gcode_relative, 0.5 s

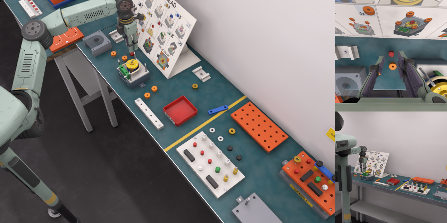R 821 21 65, 0 0 -100, -31 -95 0, 34. Base. Camera 44 -779 1144, 44 34 -83, 58 -81 -3

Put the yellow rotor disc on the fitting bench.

G91 G1 X-28.3 Y-26.4 Z78.8 A0.0 B0.0 C0.0 S64.2
